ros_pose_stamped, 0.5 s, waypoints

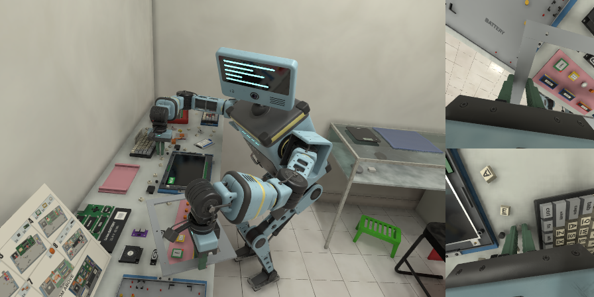R 539 -249 13, 0 0 -100, 88 -47 0, 11. L 636 508 113, -1 1 -100, -9 -100 -1, 26. Base. Camera 862 983 742, -42 -77 -48, -89 44 9
right_pose: {position: {x: 0.5387, y: -0.2490, z: 0.0132}, orientation: {x: -0.857, y: -0.516, z: -0.001, w: 0.001}}
right_gripper: {position: 0.0105}
left_pose: {position: {x: 0.6360, y: 0.5082, z: 0.1132}, orientation: {x: -0.999, y: 0.044, z: 0.005, w: 0.004}}
left_gripper: {position: 0.0259}
base: {forward: 0.0000, left: 0.0000, turn_left: 0.000}

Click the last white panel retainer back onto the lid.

right_pose: {position: {x: 0.5255, y: -0.2431, z: 0.0386}, orientation: {x: -0.857, y: -0.516, z: -0.001, w: 0.001}}
right_gripper: {position: 0.0000}
left_pose: {position: {x: 0.6359, y: 0.5081, z: 0.1133}, orientation: {x: -0.999, y: 0.044, z: 0.005, w: 0.003}}
left_gripper: {position: 0.0000}
base: {forward: -0.0001, left: 0.0001, turn_left: 0.000}
